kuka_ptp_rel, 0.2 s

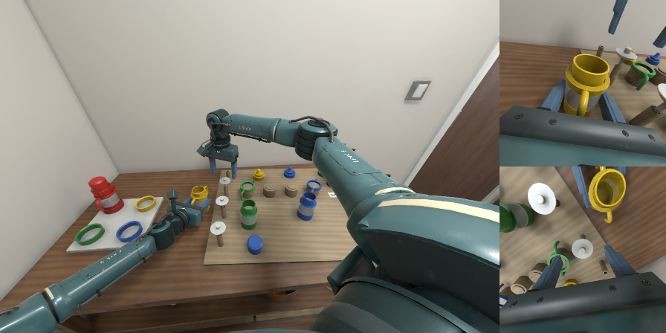R joints 90 35 -91 63 -89 89 -96, 590 -267 953, 0 1 -100, 83 55 0, 77. L joints 61 6 -91 67 -13 -15 -99, 593 -158 865, 63 -72 -30, -76 -65 -2, 57. Torso joints 389. Base. Head -35 34. Camera 102 -51 1335, 68 -47 -56, -57 -82 0

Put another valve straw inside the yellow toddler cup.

R: PTP_REL {A1 -0.08, A2 0.03, A3 -0.01, A4 -0.11, A5 -0.02, A6 -0.09, A7 -0.14}
L: GRIP(47.6)
